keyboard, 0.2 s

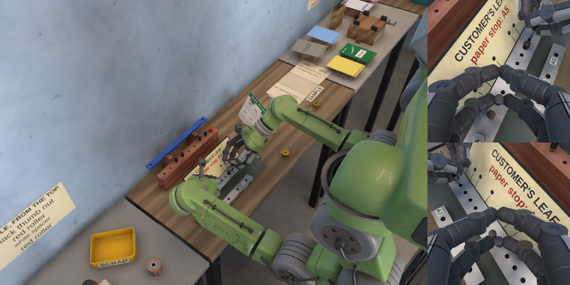R 5 991 817, -67 71 -22, -31 0 95, 0, tips 18 -7 146, 18 6 146, -18 11 147, -18 -12 147. L -65 992 729, 16 70 69, 97 0 -23, 0, tips 18 6 146, 18 -7 146, -18 -11 147, -18 13 147. Base. Camera 1078, -4 74 67, 100 5 0

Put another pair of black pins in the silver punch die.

R> f4 e1 L> a1 f4
